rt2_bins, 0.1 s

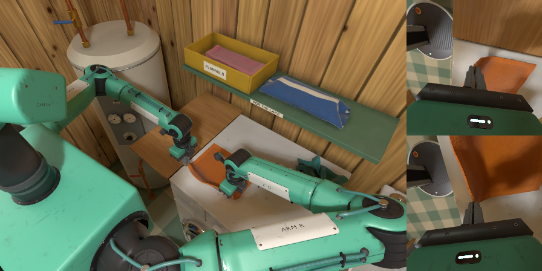R 440 -211 97, -2 8 -100, 99 -12 -3, 2. L 470 19 87, -3 -5 -100, 99 -12 -3, 4. Base. Camera 52 -377 899, 54 39 -75, 56 -83 -3

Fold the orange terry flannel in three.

0 133 127 127 129 137 129 255 133 128 127 130 137 128 245 128 128 128
